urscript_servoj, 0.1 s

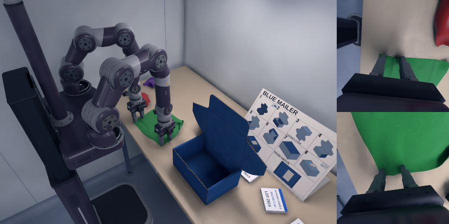R joints -13 37 42 99 1 2 92, 356 -122 13, 0 0 -100, 99 17 0, 43. L joints -18 35 44 106 1 -4 -67, 315 109 13, 0 0 -100, 99 11 0, 39. Torso joints 810. Base. Camera -64 -870 951, 38 65 -66, 85 -53 -3
servoj([-0.2233, 0.6479, 0.7294, 1.7296, 0.0224, 0.0336, 1.6044]) # right
rq_move(138) # right
servoj([-0.3064, 0.6156, 0.7603, 1.8436, 0.0195, -0.0730, -1.1706]) # left
rq_move(150) # left
set_torso([0.810])
set_base([0.000, 0.000, 0.0000])

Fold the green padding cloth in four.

servoj([-0.2227, 0.6552, 0.7312, 1.7236, 0.0259, 0.0322, 1.6000]) # right
rq_move(146) # right
servoj([-0.3029, 0.6196, 0.7620, 1.8399, 0.0064, -0.0750, -1.1612]) # left
rq_move(158) # left
set_base([0.000, 0.000, 0.0001])
